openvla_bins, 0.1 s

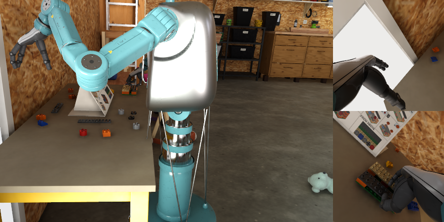R -224 -172 1989, -5 95 31, -100 -2 -8, 16, tips 17 26 111, 17 69 111, 6 43 74. L -476 -162 1015, -5 95 30, 99 7 -7, 96, tips 15 12 123, 21 -106 124, 4 -106 125. Base. Camera 1223, 5 -95 -31

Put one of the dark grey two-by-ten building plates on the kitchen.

129 122 126 128 128 128 27 129 131 126 128 128 128 128 128 128 128 128 128 128 128 128 255 128 128 128 128 128 128 128 128 128 128 128 128
